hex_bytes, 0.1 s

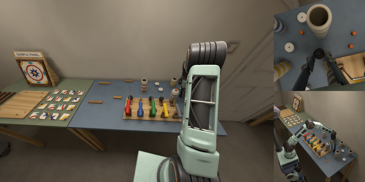R 400 590 541, 21 98 0, -3 1 -100, 35. Base. Camera 675, 0 72 70, 100 0 0

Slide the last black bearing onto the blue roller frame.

7E87B170780C8017A4D33800800800
